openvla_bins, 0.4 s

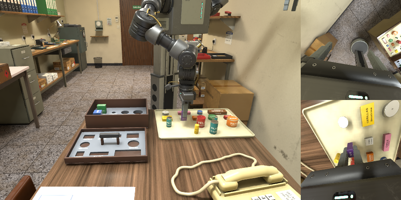R 166 67 947, -1 93 37, -4 -37 93, 16. L 818 -537 1135, -1 93 37, -80 22 -56, 110. Base. Camera 489, 0 -93 -37

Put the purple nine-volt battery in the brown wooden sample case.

66 93 118 128 128 128 21 128 128 128 128 128 128 255 128 128 128
